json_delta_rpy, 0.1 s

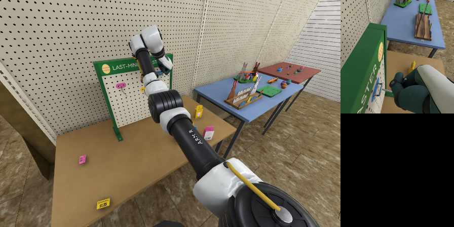R 655 -486 1186, 47 5 -88, -29 -94 -21, 0, tips 38 79 90, 19 32 79, 5 40 64, -10 38 59, -22 38 54. Base. Head -41 35. Camera 86 -62 1438, 59 -53 -61, -65 -76 3

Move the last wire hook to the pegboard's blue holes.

{"arm": {"position": {"x": 2.4, "y": -0.7, "z": 0.1}}}
